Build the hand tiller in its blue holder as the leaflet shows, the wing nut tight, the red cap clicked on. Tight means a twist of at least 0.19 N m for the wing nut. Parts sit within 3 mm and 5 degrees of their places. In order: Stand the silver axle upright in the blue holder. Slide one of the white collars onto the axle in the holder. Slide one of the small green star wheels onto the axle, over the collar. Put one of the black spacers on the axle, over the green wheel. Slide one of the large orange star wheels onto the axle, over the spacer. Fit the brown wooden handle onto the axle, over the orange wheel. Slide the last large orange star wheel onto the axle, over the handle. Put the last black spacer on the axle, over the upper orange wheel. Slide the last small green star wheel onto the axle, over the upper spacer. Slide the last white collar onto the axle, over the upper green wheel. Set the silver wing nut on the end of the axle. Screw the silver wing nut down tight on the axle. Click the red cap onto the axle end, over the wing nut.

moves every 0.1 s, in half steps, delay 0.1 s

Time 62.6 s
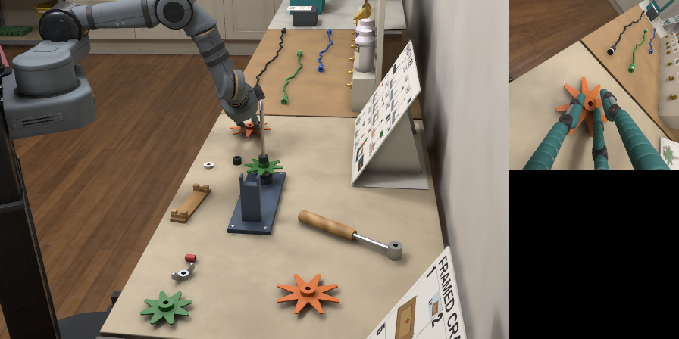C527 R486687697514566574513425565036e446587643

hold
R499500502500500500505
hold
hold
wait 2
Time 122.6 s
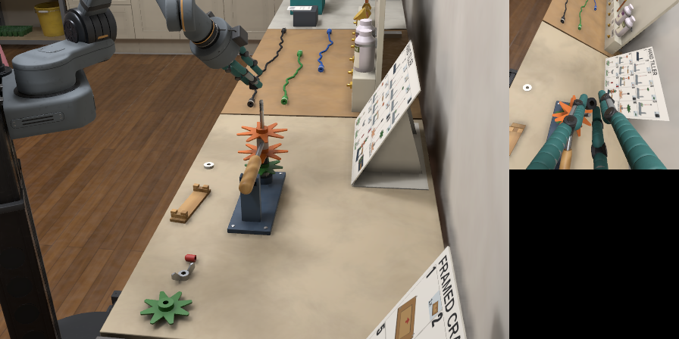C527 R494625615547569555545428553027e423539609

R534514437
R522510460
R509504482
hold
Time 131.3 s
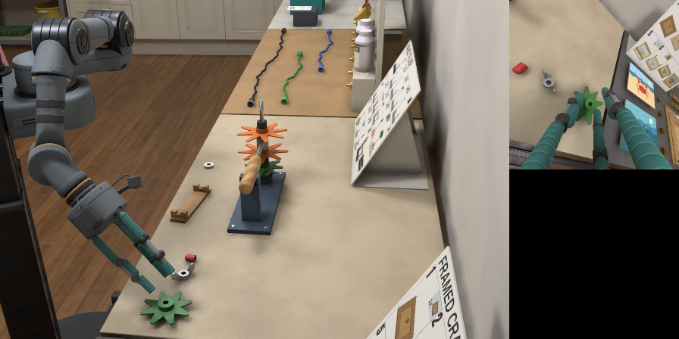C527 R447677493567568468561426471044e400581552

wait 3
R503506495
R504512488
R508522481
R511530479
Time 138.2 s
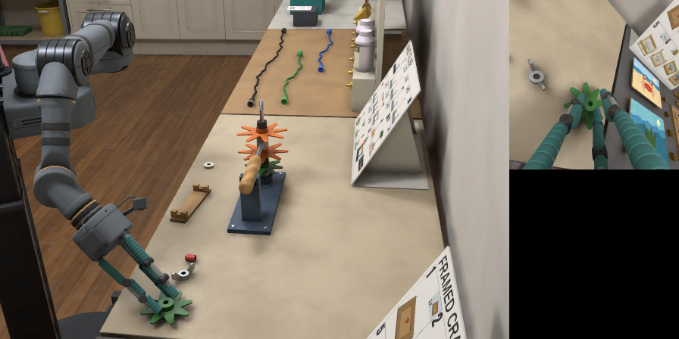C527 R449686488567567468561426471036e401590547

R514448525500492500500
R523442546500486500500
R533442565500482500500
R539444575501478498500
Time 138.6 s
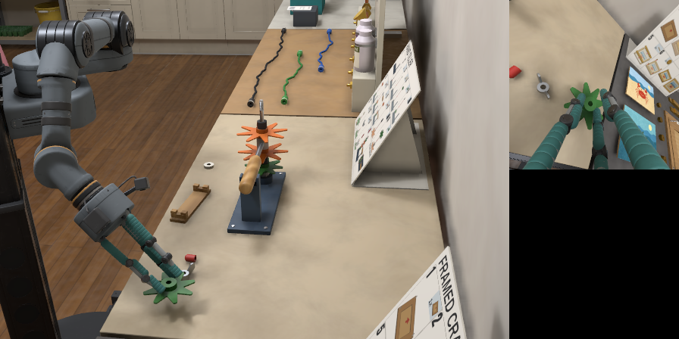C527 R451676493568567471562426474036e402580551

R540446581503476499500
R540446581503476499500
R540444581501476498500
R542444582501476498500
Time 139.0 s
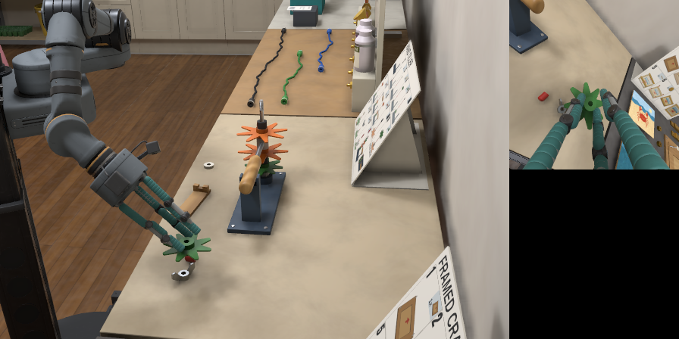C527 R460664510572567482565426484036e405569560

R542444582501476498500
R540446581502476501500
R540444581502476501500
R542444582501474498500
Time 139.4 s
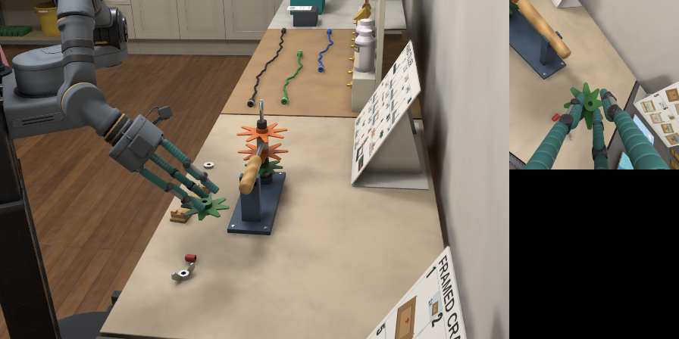C527 R468652527574567494567426495036e408558570

R541448584501474498500
R542454586503476499500
R542460586503476499500
R546466588501476498500
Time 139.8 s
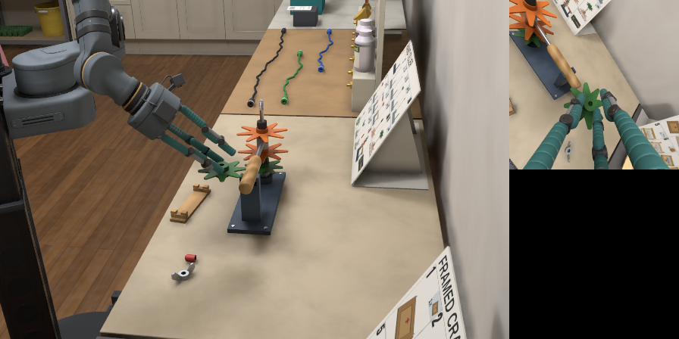C527 R476641545573567507567426507036e412549580

R546472591500476500500
R545476593500478500500
R544478594500478500500
R544476592501478498500
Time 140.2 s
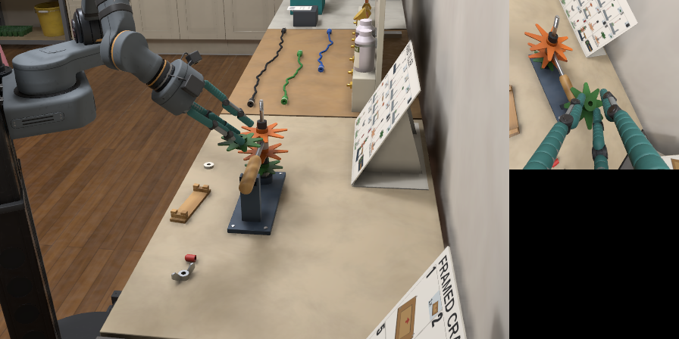C527 R486635564571568519565426518036e416544589

R544476592501476498500
R544476592503476499500
R545476590500478500500
R542478586500480500500
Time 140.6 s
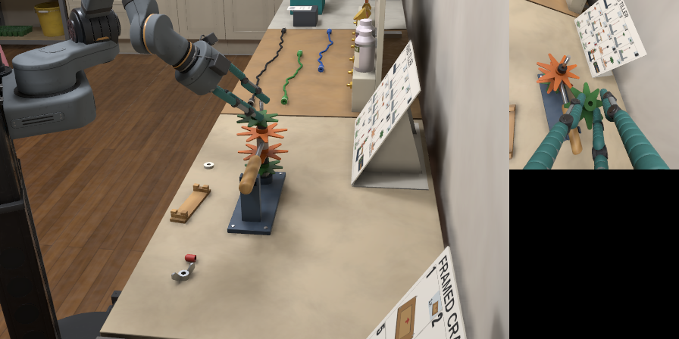C527 R495630585567567531561426529036e421542598

R538480582500480500500
R529484561501484498500
R520488538501490498500
R509494516
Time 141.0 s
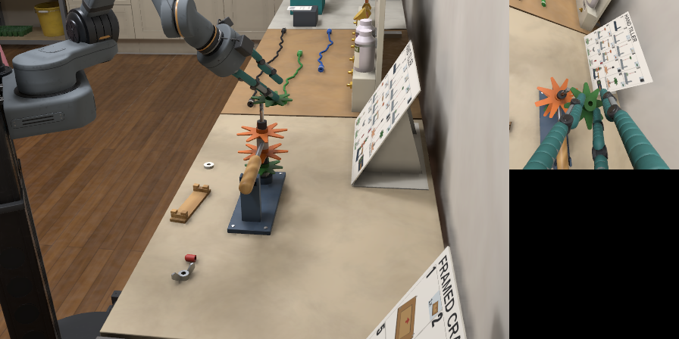C527 R503626602562568540557427537036e425540605

R502498505
hold
hold
hold
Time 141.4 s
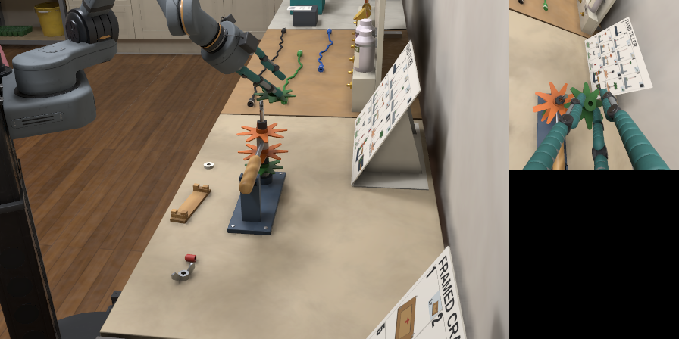C527 R505625604561567542556426538036e425540606

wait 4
R494500506
R485502515
R474504522
R469506529
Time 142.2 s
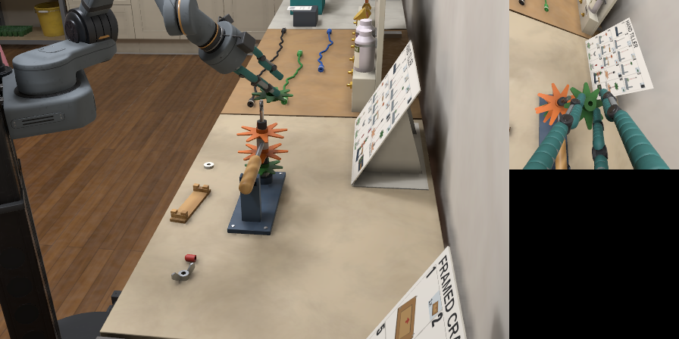C527 R502625606562567541555426538036e424540607

R470506530
R475506525
R483506514
R493504505
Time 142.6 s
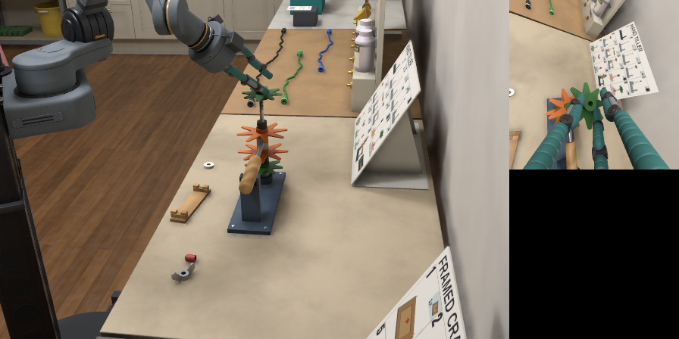C527 R497626611562567541555426538036e420538611

hold
hold
hold
R503502499
R504506500
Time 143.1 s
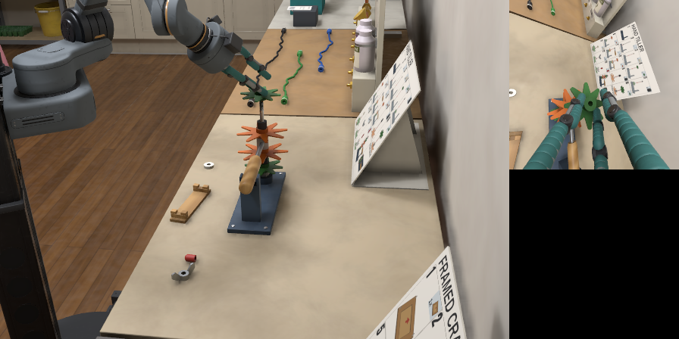C527 R496627612561567542556426538036e419538611

R504510500
R503512499
R498512499
R498508499
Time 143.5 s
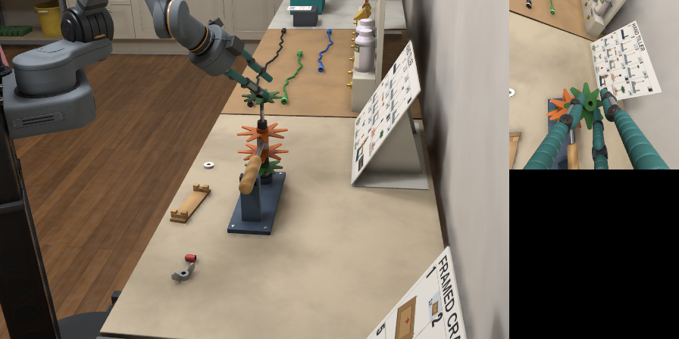C527 R497629612561567542556426538036e421539610

hold
hold
R500500500
hold
R500504500
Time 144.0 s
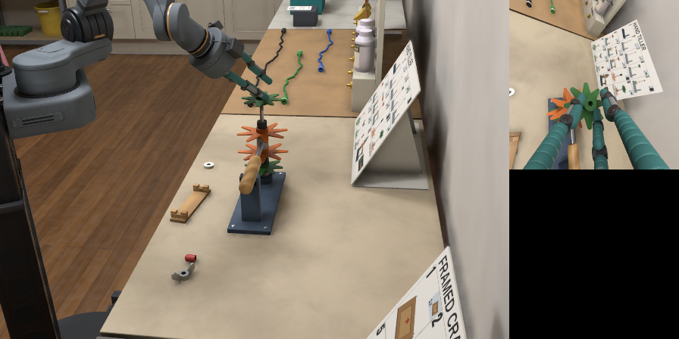C527 R497630612561567542556426538036e421539610

R500510500
R500522500498498504500
R499536502496498507500
R502540501493500510500
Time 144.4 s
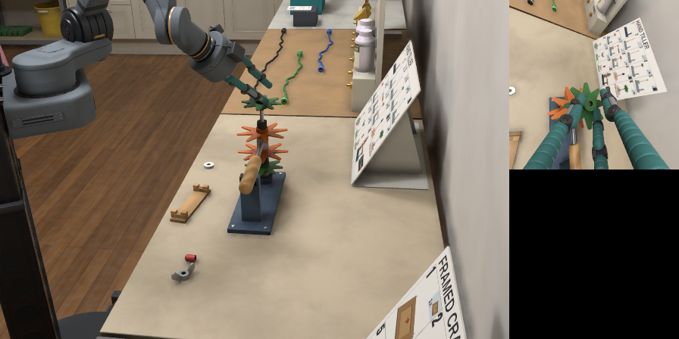C527 R497633612560569542557427539036e422540609

R502538501493502510500
R499530502494500506500
R498520499
R500510500499500502516
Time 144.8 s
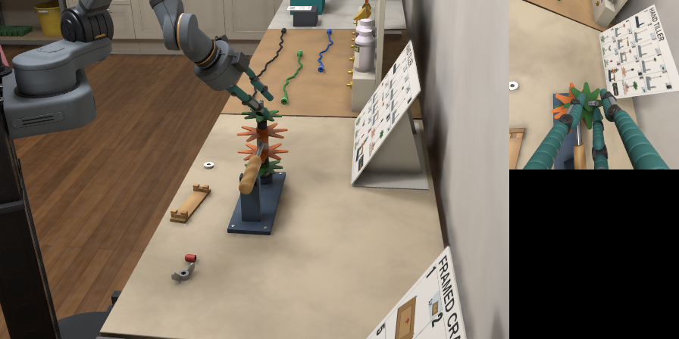C527 R497641612556573539560432542036e425543609

R500502500
hold
hold
hold
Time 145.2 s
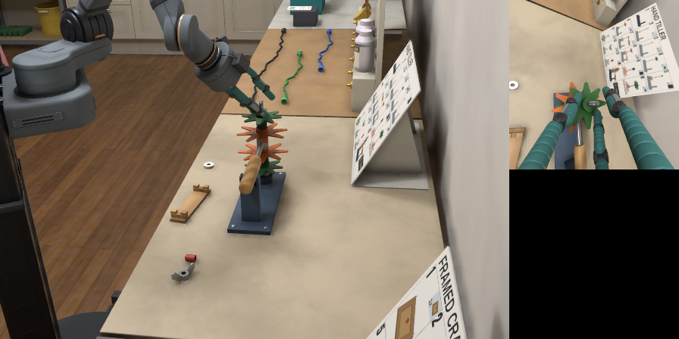C527 R497641612556574538561432542052e426543609

hold
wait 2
R496494498
R490486497500498500500
R475470491500492500500
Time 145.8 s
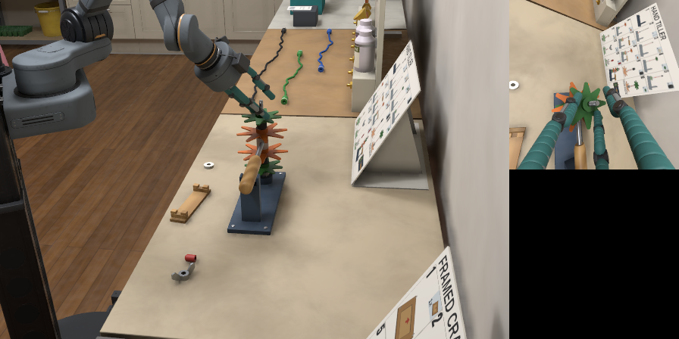C527 R497641612556574538561432542052e426543609

R457460486500486500500e470484497
R444454481503482499500e466482491
R438458485503478499491
R442482494502476501500
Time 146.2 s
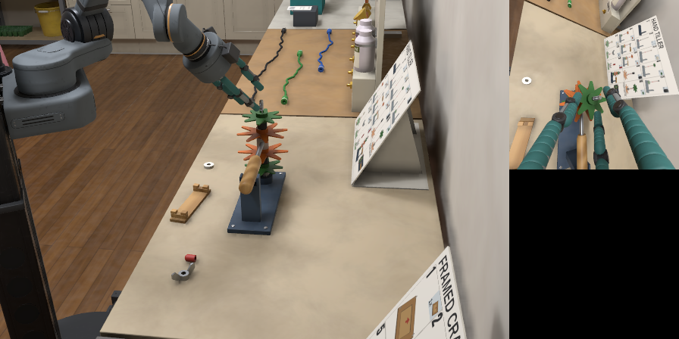C527 R489633609553573543556432547052e420539608

R447512510502474501500
R452546531502472501500
R453572545502470501500
R457584550500472500500
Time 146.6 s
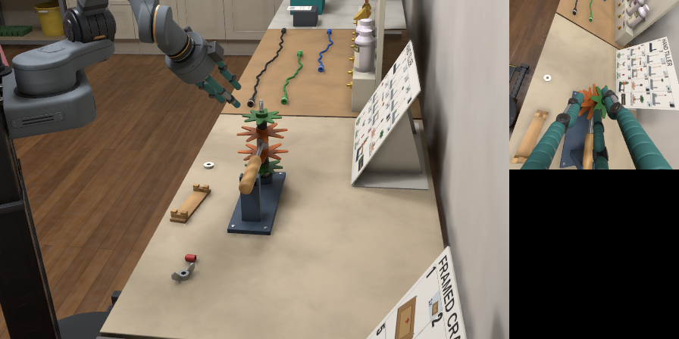C527 R477635611544573552547432556043e418539605

R459586551500472500500
R458586552500472500500
R456586551500472500500
R457586550500474500500
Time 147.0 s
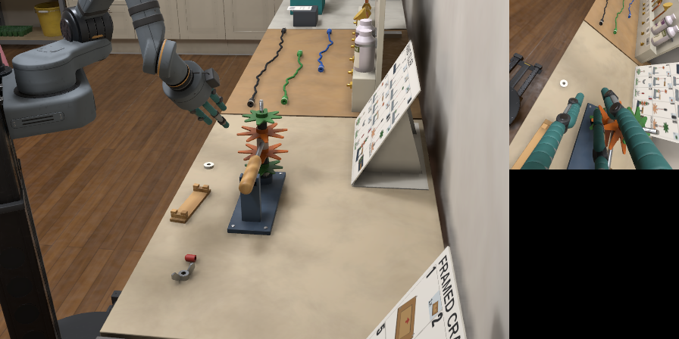C527 R468653622532573561534431564043e424549599

R458586548499474502500
R459582546499474502500
R463574544500476500500
R470558534498482499500
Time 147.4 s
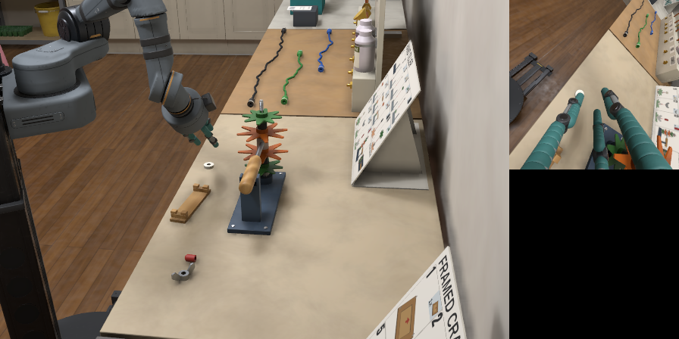C527 R459672632519572566520431569043e431563596

R481538522497488501500
R491516509
R497504501500498500500
hold
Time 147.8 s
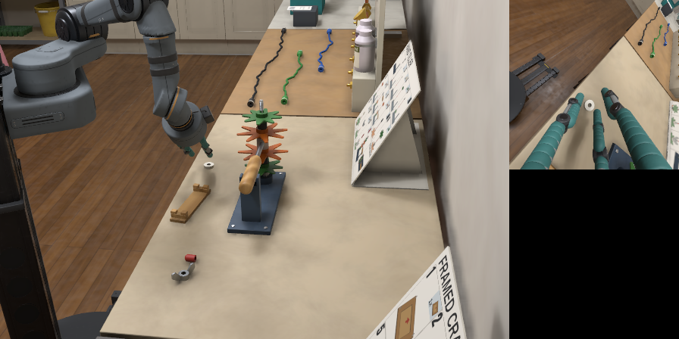C527 R454681637512572568513431571043e435570596

R500500500
hold
hold
hold
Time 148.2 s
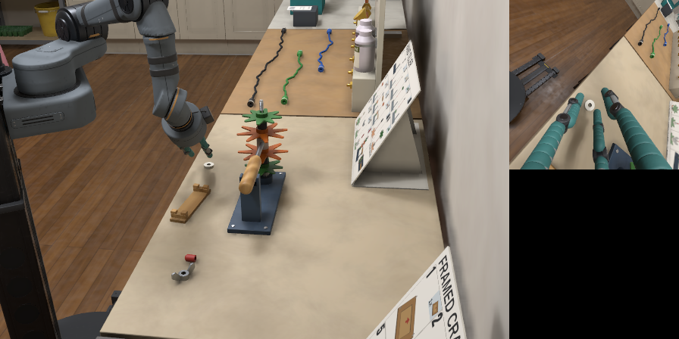C527 R454681637513572568513431571043e434571596

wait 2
R505506503
R511514506
R516524509
R520532509
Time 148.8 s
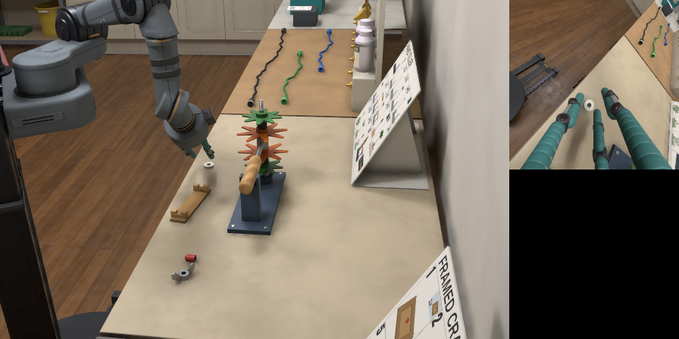C527 R456683638512572568513431571043e436572597

R517532507
R511530506
R505522503
R502512501
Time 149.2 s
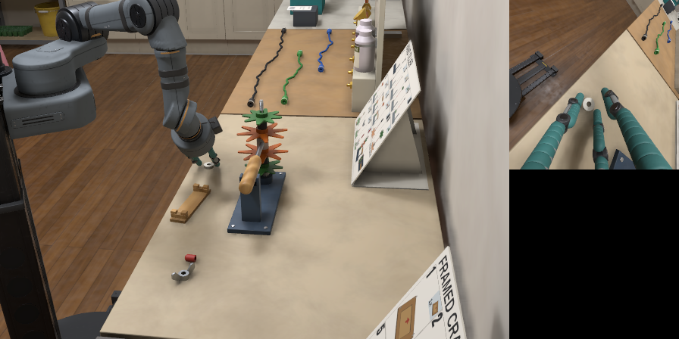C527 R459690640512572568513431571043e439579597

R498506499
R498506499497500501487
hold
hold
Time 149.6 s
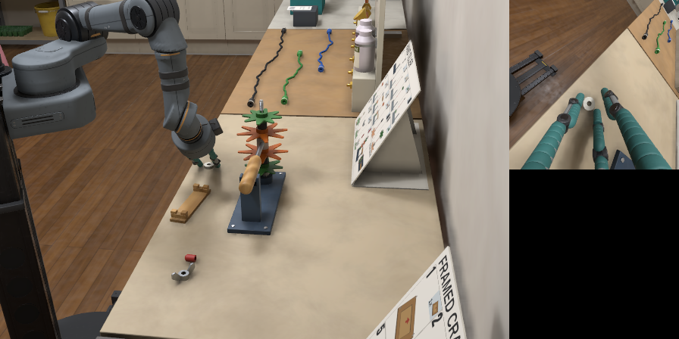C527 R459690640513572568513431571039e440580597

hold
hold
hold
R499502502500500500500
hold
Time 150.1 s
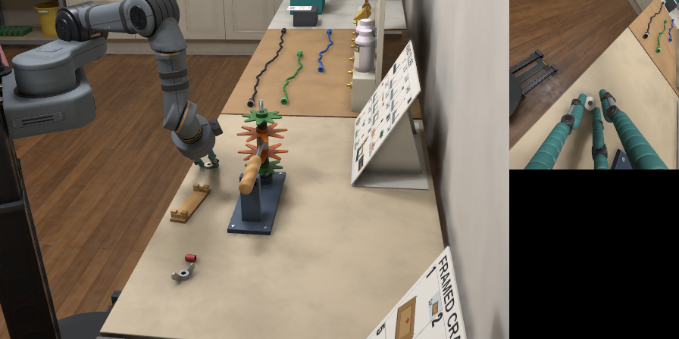C527 R459691639513573568513431571032e439580597

hold
R499492502
R500478500
R504456493500504500500
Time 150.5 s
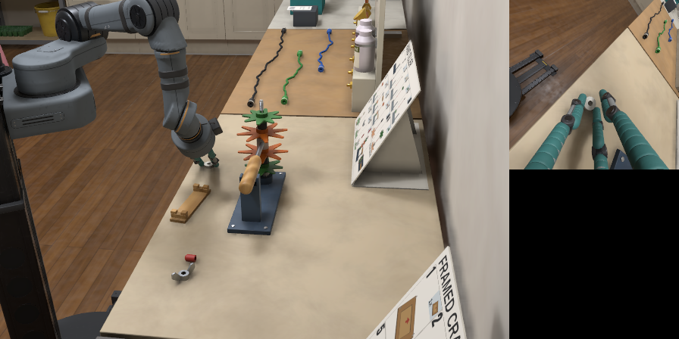C527 R459689640513573568513431571032e439579597

R509438480500506500500
R517424464500510500500e473438499
R524418452502514501500
R526416444502518501500
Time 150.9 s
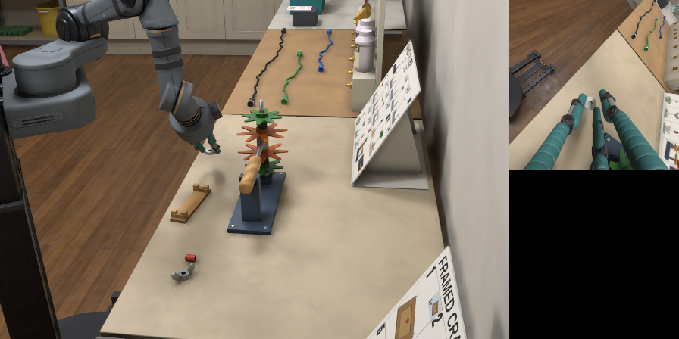C527 R462676634517573566517432571032e435568598

R529416438502518501500
R529416438502518501500
R531416439502518501500
R531414439502518501500
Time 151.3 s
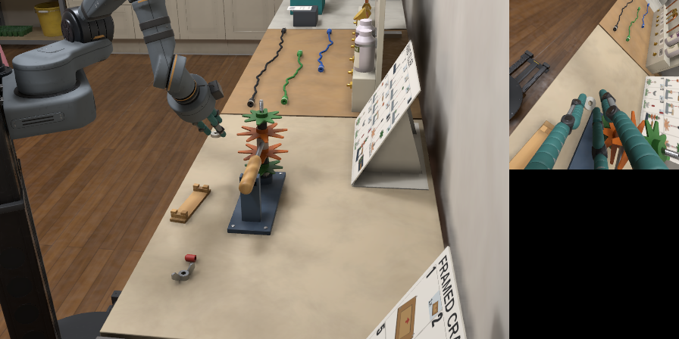C527 R467657621526573563527432568032e429554597

R530414436502518501500
R531416437501518498500
R534420441501518498500
R546432452502518501500
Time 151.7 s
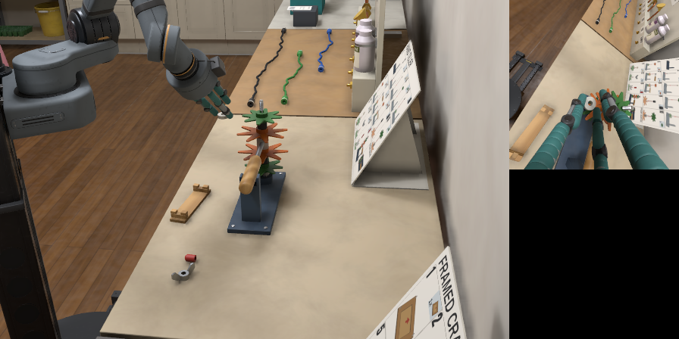C527 R474639608534573559536432564032e424544597

R562446465502520501500
R580468482501518498500
R588484497501516498500
R572494502501514498500
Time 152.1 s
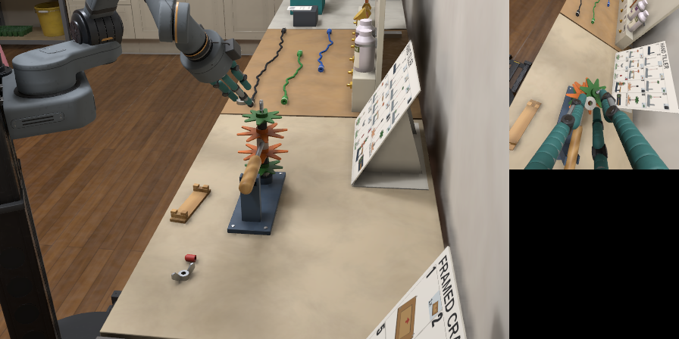C527 R488629602541573555544432558032e426541599

R549498502499510497500
R525498500499506497500
hold
hold
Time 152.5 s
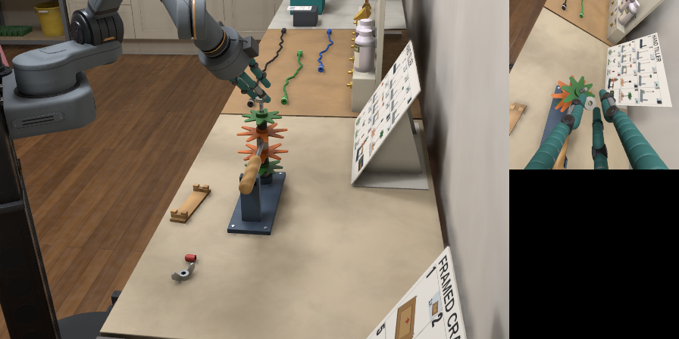C527 R497628603544573552547431555032e430543600

hold
R500500500500500500500
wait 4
R499502511
R497506523
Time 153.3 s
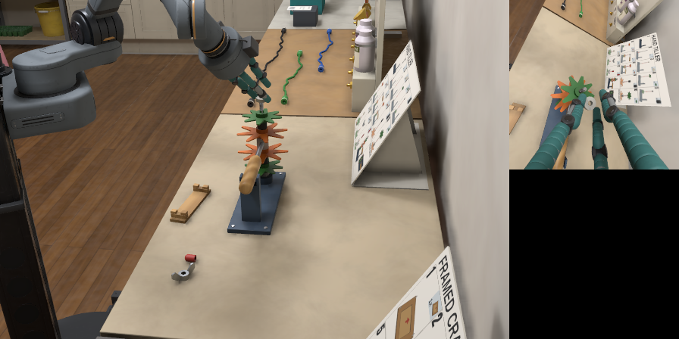C527 R497628603545573552547431555032e430543600

R496508537
R496508541
R497506530
R500504513
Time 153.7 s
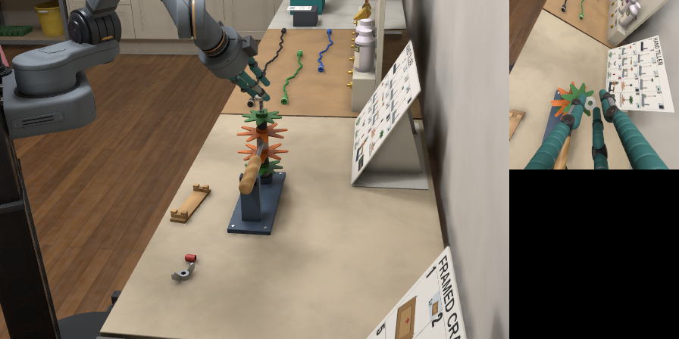C527 R496630610545572552547431555032e429542604

hold
R500502500
hold
hold
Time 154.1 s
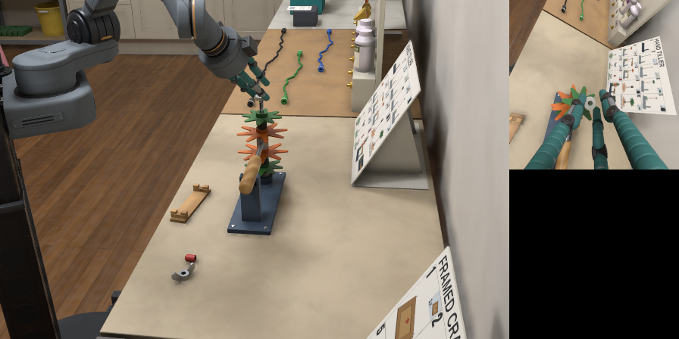C527 R496631611545573552547431555032e428542605

hold
R502502501
R502506501
R504508500
R503510499
